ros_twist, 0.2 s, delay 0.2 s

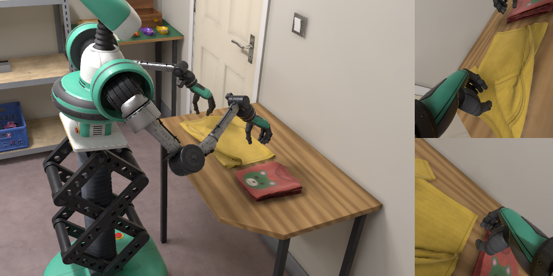R 580 -178 873, 1 0 -100, 100 2 1, 33, tips 15 23 124, 21 70 125, 4 70 125, -13 71 121, -27 72 110. L 506 160 846, 3 0 -100, -83 56 -2, 29, tips 15 -25 125, 21 -69 125, 4 -69 125, -12 -70 122, -28 -72 109. Base. Camera -309 -1483 1799, 39 76 -51, 90 -43 5

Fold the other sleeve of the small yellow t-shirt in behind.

right_twist: {linear: {x: 0.000, y: 0.000, z: 0.000}, angular: {x: 0.00, y: 0.00, z: 0.00}}
right_gripper: {position: 0.033}
right_thumb: {thumb_x: 0.000, thumb_y: 0.000, thumb_z: 0.000}
right_index: {index_x: 0.000, index_y: 0.000, index_z: 0.000}
right_middle: {middle_x: 0.000, middle_y: 0.000, middle_z: 0.000}
right_ring: {ring_x: 0.000, ring_y: 0.000, ring_z: 0.000}
right_little: {little_x: 0.000, little_y: 0.000, little_z: 0.000}
left_twist: {linear: {x: 0.011, y: -0.059, z: -0.065}, angular: {x: 0.01, y: 0.05, z: -0.30}}
left_gripper: {position: 0.030}
left_thumb: {thumb_x: 0.000, thumb_y: 0.000, thumb_z: 0.000}
left_index: {index_x: 0.000, index_y: 0.000, index_z: 0.000}
left_middle: {middle_x: 0.000, middle_y: 0.000, middle_z: 0.000}
left_ring: {ring_x: 0.000, ring_y: 0.000, ring_z: 0.000}
left_little: {little_x: 0.000, little_y: 0.000, little_z: 0.000}
cmd_vel: {linear: {x: 0.000, y: 0.000}, angular: {z: 0.00}}
